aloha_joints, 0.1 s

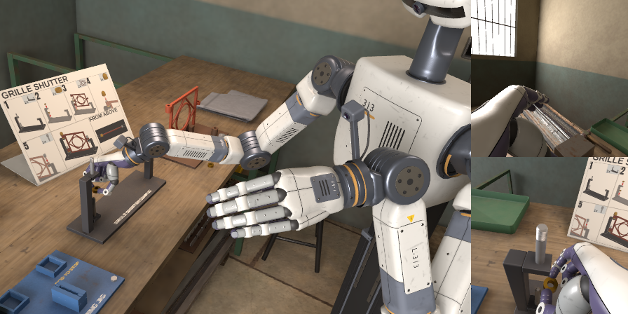R joints 16 27 0 90 5 -66 72, 633 -423 113, 43 24 -87, 49 -87 0, 9, tips 18 30 107, 18 62 108, 6 45 63, -10 43 56, -22 42 51. L joints 38 20 -13 135 19 -86 65, 553 128 470, 57 -58 -58, -82 -38 -42, 96, tips 15 12 123, 21 -106 124, 4 -106 125, -13 -107 122, -28 -104 102. Torso joints 845. Camera 818 504 811, -48 -72 -51, -87 48 14
[0.660, 0.344, -0.233, 2.357, 0.323, -1.510, 1.136, 1.00, 0.015, 0.012, 0.123, 0.021, -0.106, 0.124, 0.004, -0.106, 0.125, -0.013, -0.107, 0.122, -0.028, -0.104, 0.102, 0.284, 0.464, 0.003, 1.579, 0.094, -1.145, 1.264, 0.09, 0.018, 0.030, 0.107, 0.018, 0.062, 0.108, 0.006, 0.045, 0.063, -0.010, 0.043, 0.056, -0.022, 0.042, 0.051, 0.845]

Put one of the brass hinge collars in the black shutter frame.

[0.660, 0.344, -0.233, 2.357, 0.324, -1.509, 1.136, 1.00, 0.015, 0.012, 0.123, 0.021, -0.106, 0.124, 0.004, -0.106, 0.125, -0.013, -0.107, 0.122, -0.028, -0.104, 0.102, 0.282, 0.463, 0.004, 1.582, 0.092, -1.144, 1.266, 0.05, 0.017, 0.031, 0.106, 0.019, 0.058, 0.106, 0.006, 0.044, 0.065, -0.010, 0.042, 0.057, -0.021, 0.041, 0.052, 0.845]
